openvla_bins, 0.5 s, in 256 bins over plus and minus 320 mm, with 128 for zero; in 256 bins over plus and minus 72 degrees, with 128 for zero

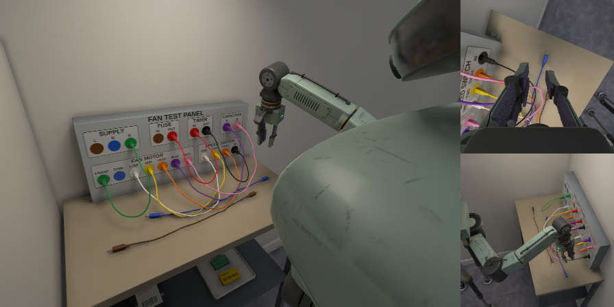R 132 -49 871, 1 74 67, 80 40 -45, 26. Base. Camera 529, 7 -89 -46

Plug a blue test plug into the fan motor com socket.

136 166 151 127 139 135 56 128 128 128
